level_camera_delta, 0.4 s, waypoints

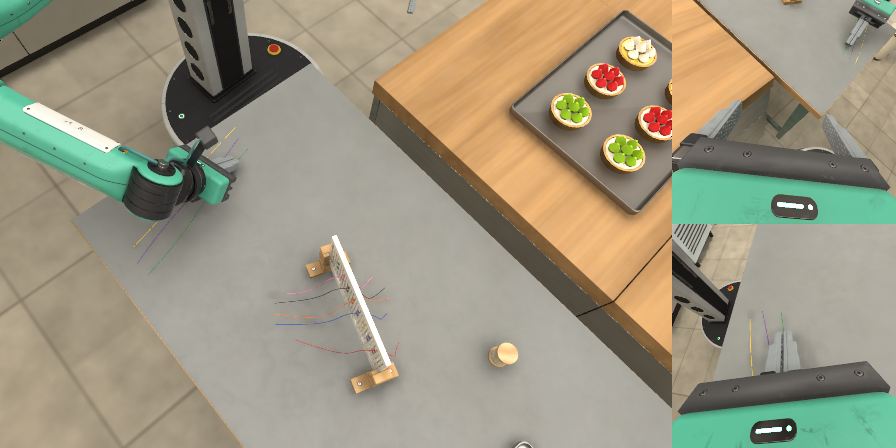R -140 812 455, 40 68 61, 83 1 -55, 1. L 134 693 756, -17 65 -74, -98 -4 19, 110. Camera 828, 6 92 39, 100 -7 0

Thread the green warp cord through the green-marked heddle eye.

R500472497500500500504 L500500500500500500500
